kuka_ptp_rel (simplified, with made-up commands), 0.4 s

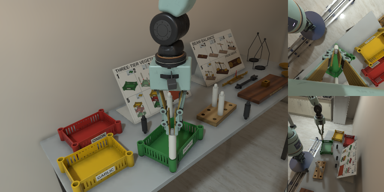R joints -19 20 140 0 20 70, 476 154 207, 1 0 -100, 78 63 1, 14. Torso joints 149. Base. Camera 21 591 683, 71 -51 -48, -62 -78 -9

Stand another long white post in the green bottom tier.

PTP_REL {A1 0.14, A2 1.58, A3 0.37, A4 0.00, A5 -1.93, A6 -0.13}
GRIP(1.0)
